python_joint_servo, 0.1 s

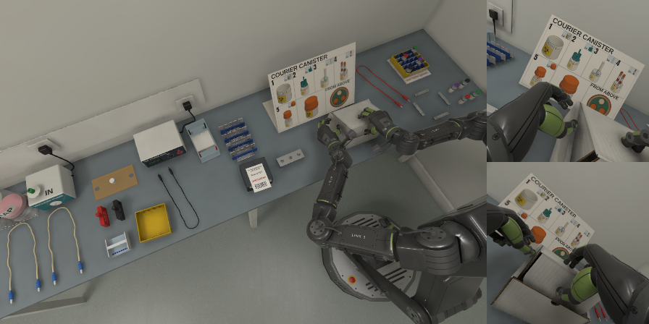R joints 63 15 -84 104 1 -90 84, 536 20 154, 44 -2 -90, 90 -1 44, 49, tips 15 14 124, 24 78 125, 6 78 125, -10 40 66, -21 39 59. L joints 38 42 -57 99 5 -37 127, 598 125 122, 46 -73 -50, -84 -54 2, 30, tips 16 -25 124, 23 -69 125, 6 -70 125, -10 -40 66, -22 -39 59. Torso joints 452. Base. Camera 174 678 1183, 36 -11 -93, -38 -92 -4
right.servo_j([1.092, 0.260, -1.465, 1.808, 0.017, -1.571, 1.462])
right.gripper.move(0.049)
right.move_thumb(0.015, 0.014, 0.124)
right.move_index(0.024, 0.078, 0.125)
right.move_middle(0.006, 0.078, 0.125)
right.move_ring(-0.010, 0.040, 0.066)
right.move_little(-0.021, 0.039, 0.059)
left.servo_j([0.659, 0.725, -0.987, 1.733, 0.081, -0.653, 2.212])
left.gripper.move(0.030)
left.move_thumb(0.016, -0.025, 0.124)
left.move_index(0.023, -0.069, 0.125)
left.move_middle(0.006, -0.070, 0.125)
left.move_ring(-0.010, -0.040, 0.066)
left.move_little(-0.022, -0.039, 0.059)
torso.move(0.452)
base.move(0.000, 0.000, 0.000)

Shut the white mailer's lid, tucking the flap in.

right.servo_j([1.082, 0.262, -1.470, 1.808, 0.008, -1.572, 1.467])
right.gripper.move(0.033)
right.move_thumb(0.016, 0.022, 0.123)
right.move_index(0.023, 0.074, 0.125)
right.move_middle(0.006, 0.075, 0.125)
right.move_ring(-0.010, 0.040, 0.064)
right.move_little(-0.021, 0.039, 0.058)
left.servo_j([0.656, 0.721, -0.990, 1.728, 0.075, -0.654, 2.211])
left.gripper.move(0.033)
left.move_thumb(0.008, -0.023, 0.124)
left.move_little(-0.021, -0.039, 0.059)
